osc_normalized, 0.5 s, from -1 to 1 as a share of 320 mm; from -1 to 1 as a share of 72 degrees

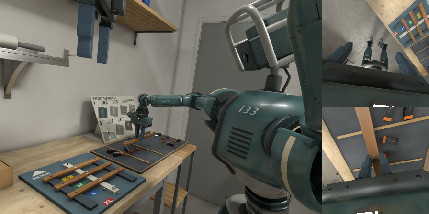R 363 -497 100, 2 1 -100, 84 -54 1, 21. L 467 112 454, 0 0 -100, 0 -100 0, 110. Base. Camera 375 473 425, -11 -98 -15, -99 9 13

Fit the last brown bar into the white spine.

[0.089, 0.437, 0.001, 0.000, 0.001, -0.014, 0.78, 0.000, 0.000, 0.000, 0.000, 0.000, 0.000, -1.00, 0.000, 0.000, 0.000]
